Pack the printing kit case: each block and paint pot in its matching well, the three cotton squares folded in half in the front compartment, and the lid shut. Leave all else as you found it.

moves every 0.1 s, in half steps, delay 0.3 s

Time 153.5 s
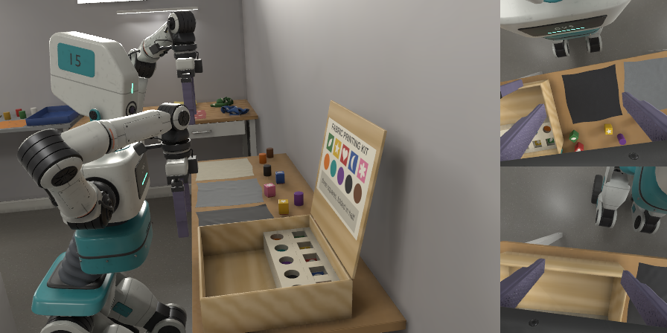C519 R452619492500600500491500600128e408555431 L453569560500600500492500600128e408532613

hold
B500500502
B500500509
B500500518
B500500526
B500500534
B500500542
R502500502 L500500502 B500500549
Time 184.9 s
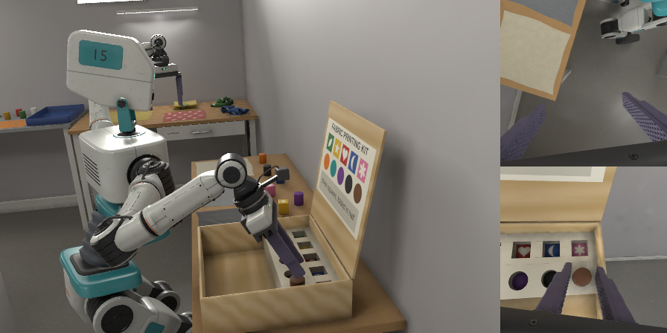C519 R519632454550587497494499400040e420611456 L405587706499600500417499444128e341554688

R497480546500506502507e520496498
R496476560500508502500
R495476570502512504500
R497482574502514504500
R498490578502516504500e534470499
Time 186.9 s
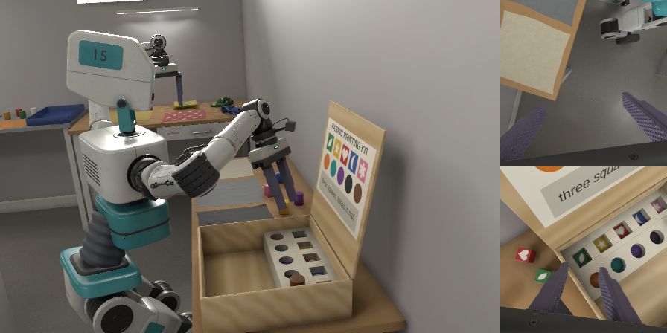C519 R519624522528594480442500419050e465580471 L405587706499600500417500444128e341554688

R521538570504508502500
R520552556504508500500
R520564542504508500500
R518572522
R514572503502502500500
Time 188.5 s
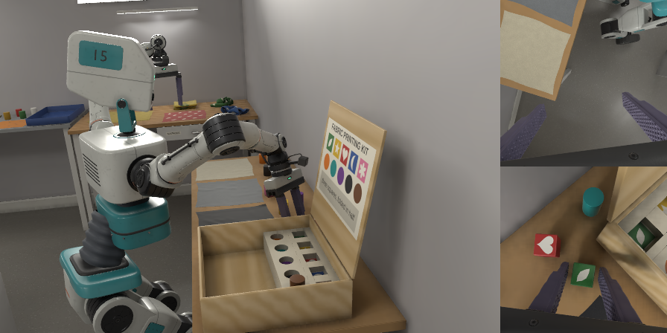C519 R527655543523595479431500427050e480564495 L405587706500600500417499444128e341554688

hold
R500500500500500500494
hold
R500500500500500500494
hold
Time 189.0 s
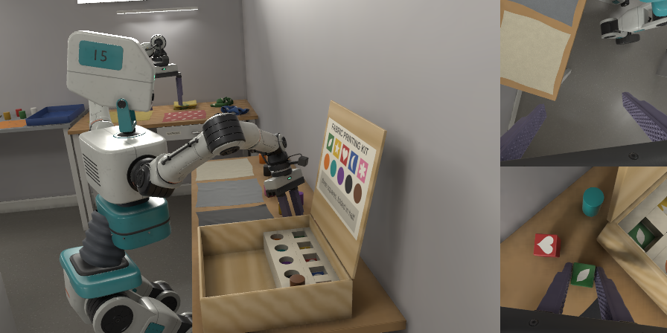C519 R527655543523595479431500427038e480564495 L405587706499600500417499444128e341554688

hold
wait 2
R500488500
R500474500
R500462500
R500454500e489492493
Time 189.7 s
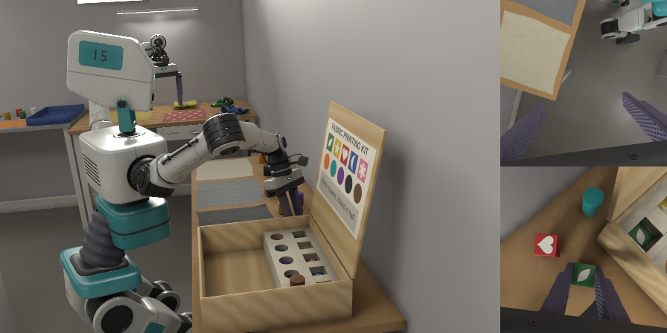C519 R527654543523595479431500427033e480564494 L405587706499600500417499444128e341554688

R502440500500494500500e487492491
R500430500500488500500e481490488
R498424496498482500500e476490483
R497422494498476500500e476496479
R497436490500474500500e479504474
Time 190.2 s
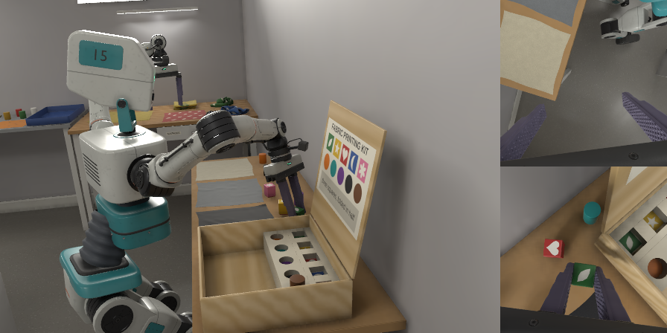C519 R527639543524595481435501424033e476562492 L405587706499600500417499444128e341554688

R498458484500472502500
R500476478498472502500
R501488472498472500500
R500494464500472500500
R500494458500472500500
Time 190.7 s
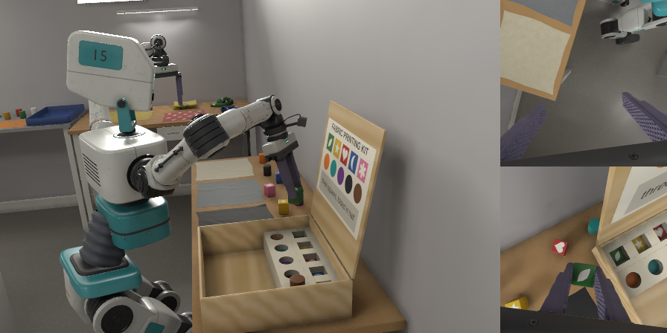C519 R527625540527595486454500411033e471563486 L405587706499600500417499444128e341554688

R500496456498472500500
R501496454498472500500e490568461
R501498454498472500500e485560466
R500500458498472500500e481544474
R502506462498472500500e470522477
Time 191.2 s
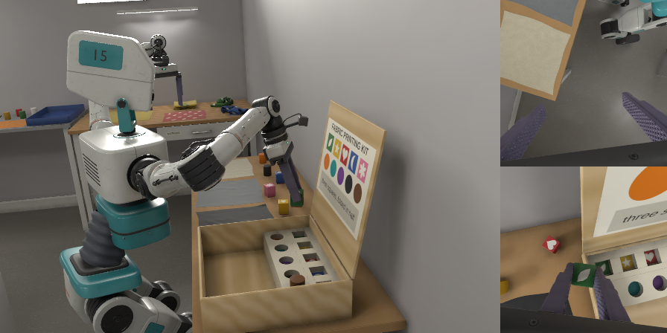C519 R527623530530595494480500402033e468577474 L405587706500600500417499444128e341554688

R501514466500472500500
R501530474500476500500
R499544486500484500500
R499548494500492500500
R498544498
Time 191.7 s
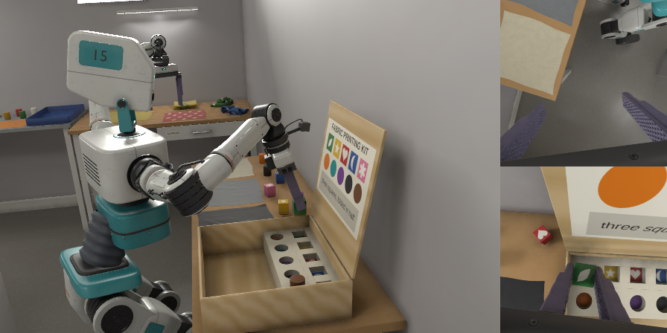C519 R527626519531595503509501400033e458588465 L405587706500600500417499444128e341554688

R500536500
R500524500
R498512500
R500502500
hold
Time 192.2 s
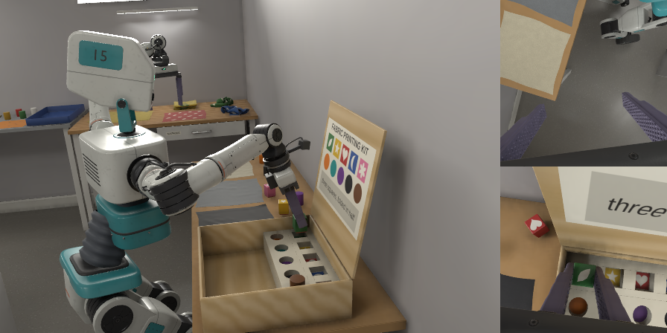C519 R527637518531595504512501401033e454586463 L405587706499600500417499444128e341554688

hold
hold
R498502500500498500500
R498504500500496500500
R498506498
R500508498
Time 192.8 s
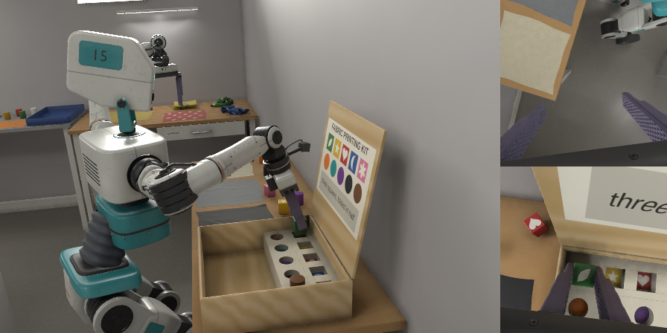C519 R527638518531595504512501401033e453586463 L405587706499600500417499444128e341554688

R500510500
R500512500
R500510500
R500510500
R498510500
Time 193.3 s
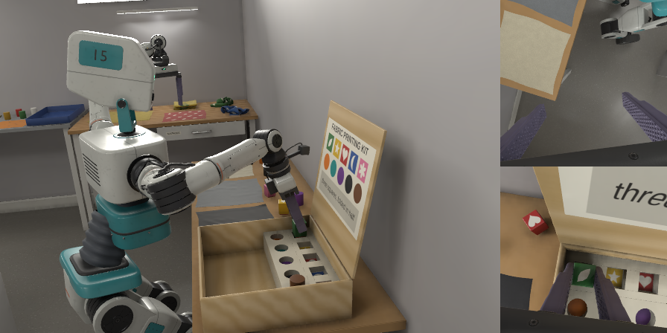C519 R527640518531595505514501401033e452586463 L405587706499600500417499444128e341554688

R498510500
hold
hold
hold
R500500500500500500510
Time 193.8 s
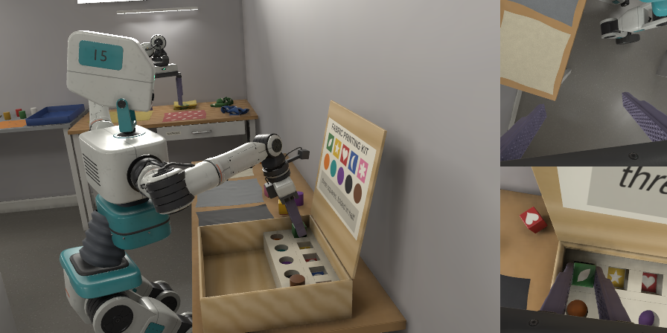C519 R527643518531595505514501401033e452585463 L405587706499600500417499444128e341554688

R500500500500500500507
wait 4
R500496500
R500488500
R500478502
R500470500
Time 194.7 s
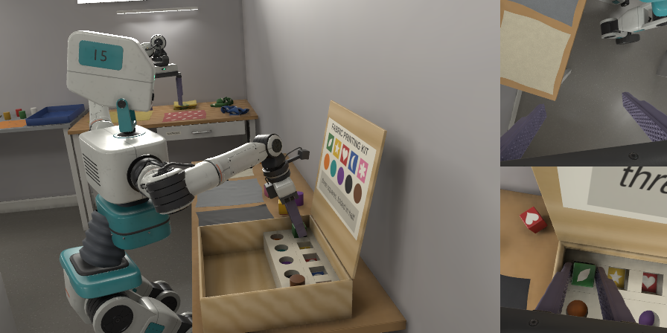C519 R527643518531595505514501401040e452585463 L405587706499600500417499444128e341554688

R502464500
R500458500
R500466500
R500484500
hold
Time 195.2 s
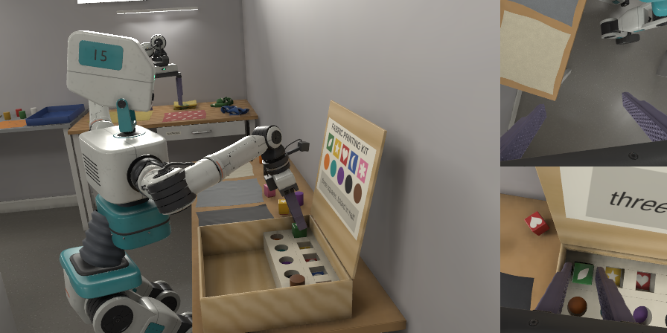C519 R527635518531595505514501401040e453586463 L405587706499600500417499444128e341554688

hold
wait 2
R500494504500504500500
R501488510500510498503e519510506
R502484516498516498500
R502482522498518498506
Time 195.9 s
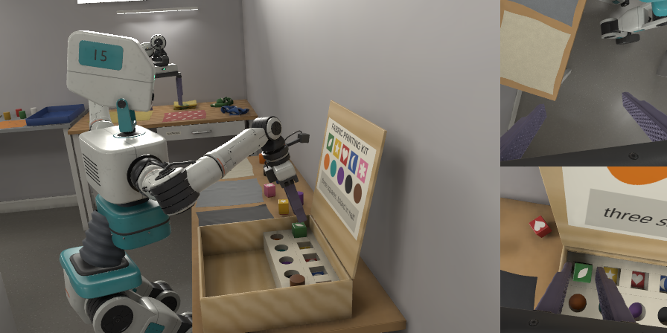C519 R527631518531595505514501401040e454586463 L405587706499600500417499444128e341554688

R503482526498522496500e540506518
R505484531501528494500e538490524
R507488533501528494500e528468525
R509492535500528496500
R512496541498528496500
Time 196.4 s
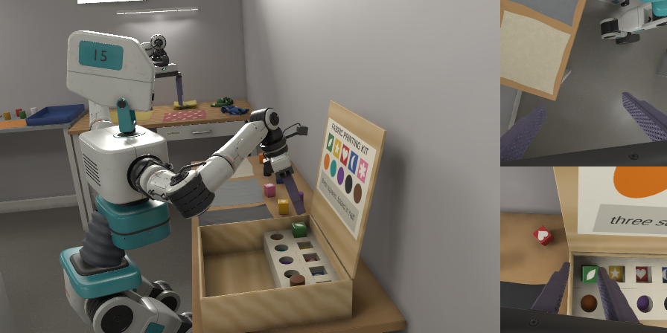C519 R527627523534594499499499400046e463589466 L405587706499600500417499444128e341554688

R515504550498528496503
R522512557499528494500
R532520562499530494500
R538528562500530496500
R538534558500530496500
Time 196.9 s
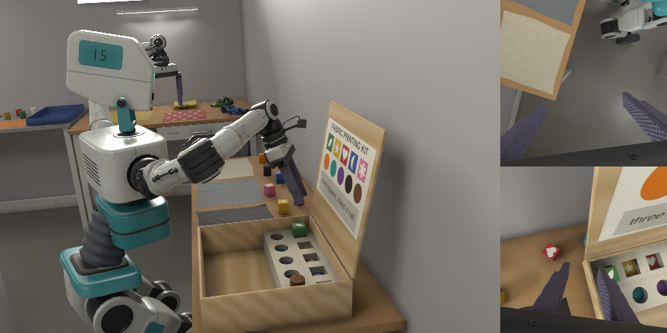C519 R531626535536592487468499405046e470567481 L405587706499600500417500444128e341554688

R536540546501528494500
R531544529499526494500e538500564
R527556511500518496500e535520536
R522570498e529526515
R515570491e522524504
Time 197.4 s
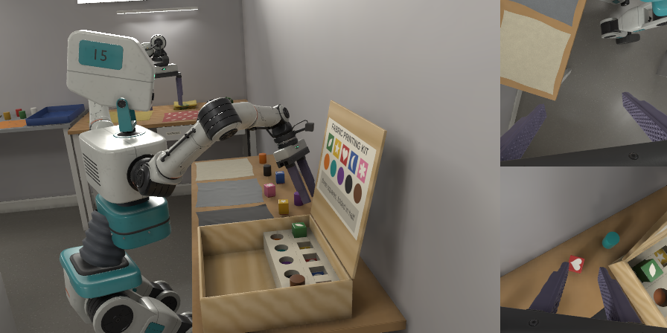C519 R540635550535590475443499418049e481557506 L405587706500600500417500444128e341554688

R509560489e516520500
R505544488e510518497
R503532490e508514499
R501518494500500500500e504508498
hold
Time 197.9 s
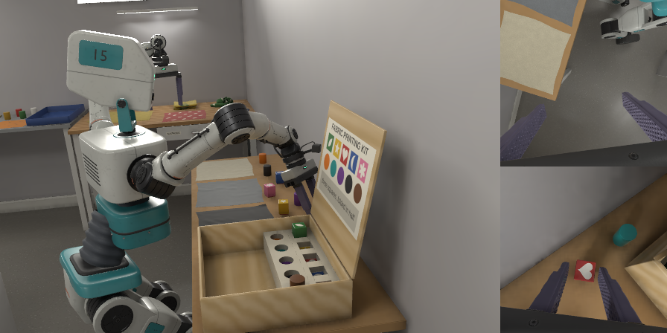C519 R544651550534590473438500421049e486562508 L405587706500600500417500444128e341554688

R500500500
R500500500500500500494
hold
hold
R500500500500500500494
hold
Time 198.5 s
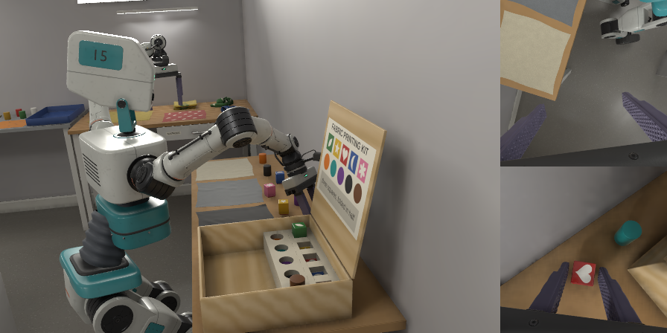C519 R545655548534590473438500421049e487564508 L405587706499600500417499444128e341554688

R500500500500500500494
hold
R500500500500500500494
hold
hold
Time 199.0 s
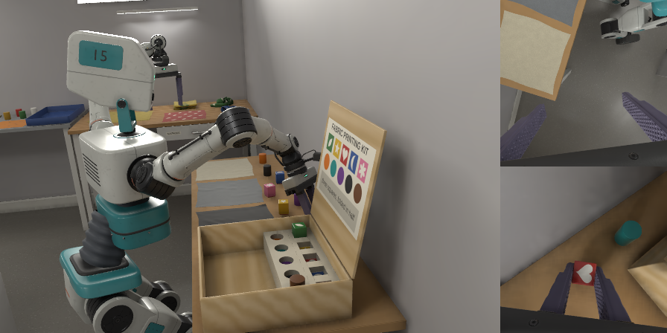C519 R545655548534590473438500421033e487564508 L405587706499600500417499444128e341554688

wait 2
R500486500
R500472500
R500458502
R500446500
R494432497500496500500
R486426495500492500500
R471426489498488500500
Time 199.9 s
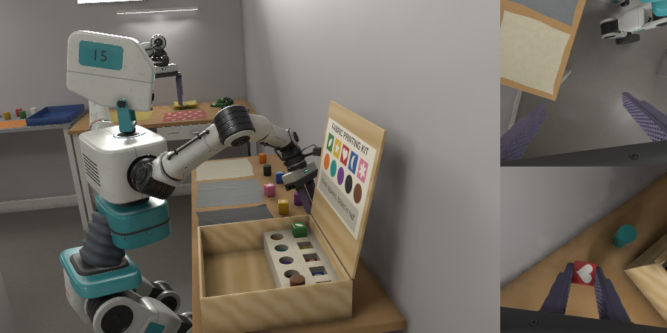C519 R545648549534590473438500421033e485561506 L405587706499600500417499444128e341554688

R458430482498484500500
R454442473500480500500e462510434
R457456466500476500500
R464470456500474500500
R471480449498472502500
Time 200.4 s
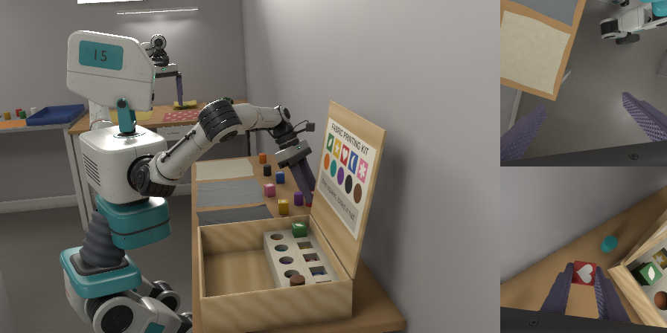C519 R539630546537590476446500416033e477557498 L405587706499600500417499444128e341554688

R476486439498470502500
R480490438498472502500e493624429
R489494453498480502500e512614461
R497500472498488502500
R500500478498494500500e511552495
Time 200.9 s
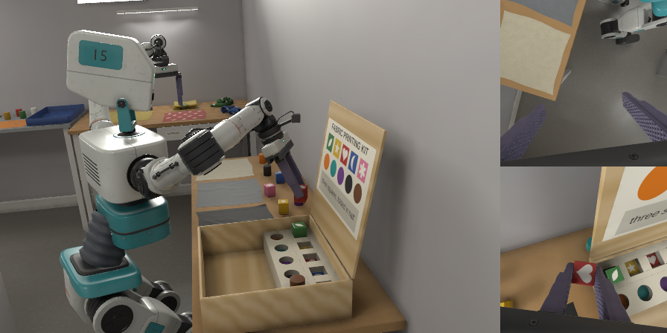C519 R529622533542590487470501405033e468573476 L405587706499600500417499444128e341554689

R498500478498494500500e503538494
R498500482500492500500e493524491
R500500484500492500500e479498488
R500498482498492500500
R499500472498490500500
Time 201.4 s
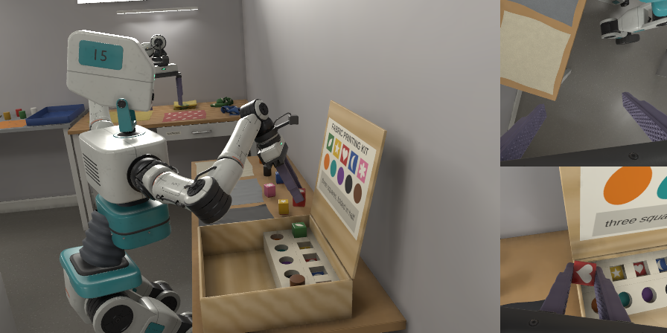C519 R528621525543590493483500401033e470596470 L405587706500600500417499444128e341554688

R501500446500486500500
R504500422502482500500
R505502412502482500500
R507506412500482500500
R509512414498484500500
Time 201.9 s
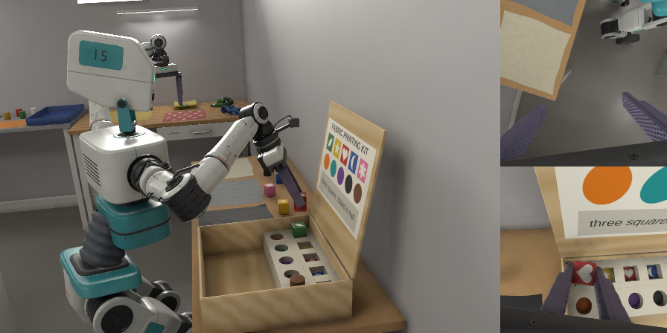C519 R528621514544590497495499400033e451588462 L405587706499600500417499444128e341554688

R510520421498486500500
R510538437498490500500
R508550457498494500500
R504552480
R500546496
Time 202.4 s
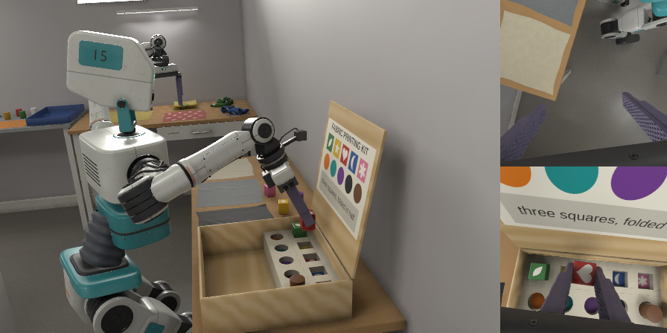C519 R530625491544590505510500401033e435589458 L405587706500600500417499444128e341554688

R500536502e496510498
R500524500
hold
R498502500
hold
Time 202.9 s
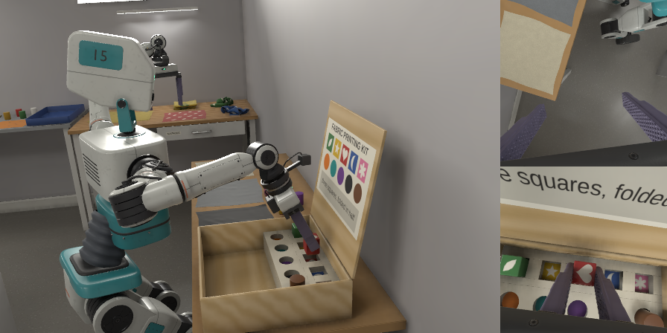C519 R531637487544590505512500401033e433591457 L405587706499600500417499444128e341554688

R500500500
hold
R500502500
R498504500
R498508500
R500510500
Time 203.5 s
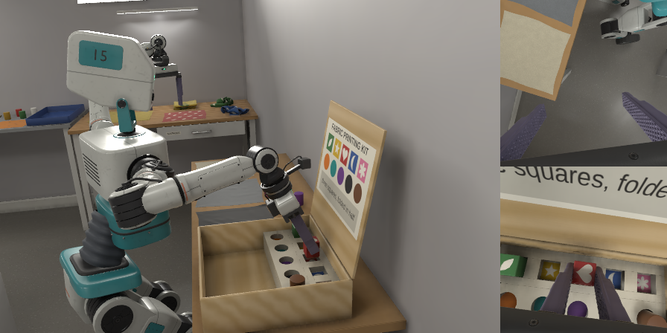C519 R531638487544590505512499401033e432591457 L405587706499600500417499444128e341554688

R500510500
R500510500
R500510500
R500510500
R500510500
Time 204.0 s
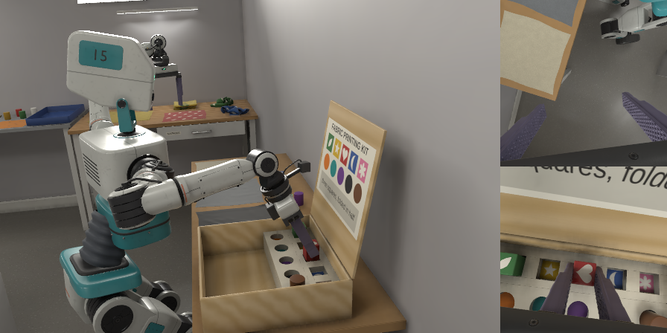C519 R531641487544590505512499401033e432591457 L405587706499600500417499444128e341554688

R500510500
hold
hold
R500500500500500500510
R500500500500500500507
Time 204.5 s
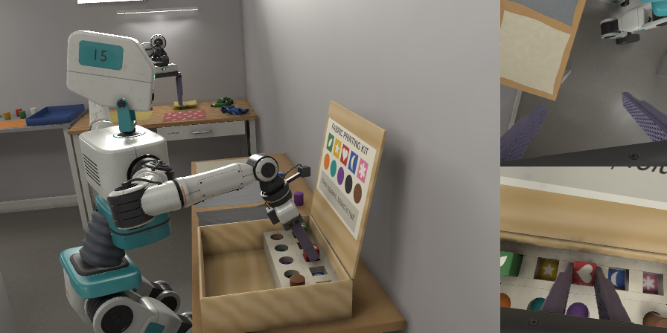C519 R531643487544590505512499401033e431591457 L405587706499600500417499444128e341554688

hold
hold
hold
R500494500
R500484500
R500476500
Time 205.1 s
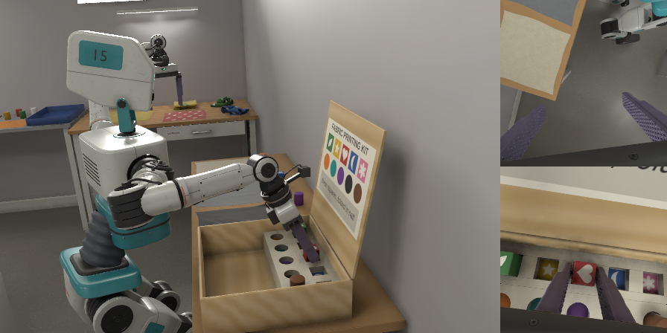C519 R531643487544590505512499401040e431591457 L405587706499600500417499444128e341554688

R500470500
R500462500
R500458500
R500470500
R500488500
